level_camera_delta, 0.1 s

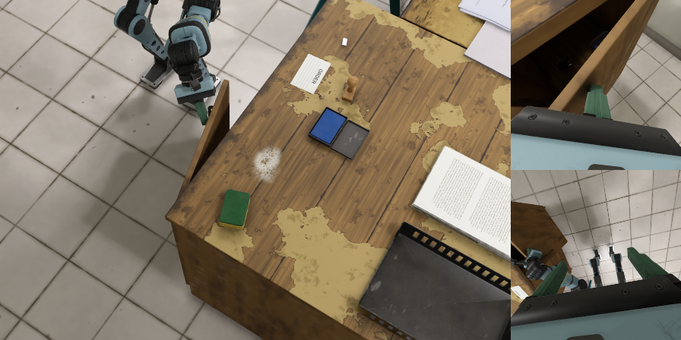R -501 1146 1143, 0 100 0, -85 0 53, 110. L -102 1530 940, 27 74 -61, -96 23 -15, 0. Camera 2216, 3 89 45, 100 -3 0

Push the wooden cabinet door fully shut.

R500500500 L535500484491491495501
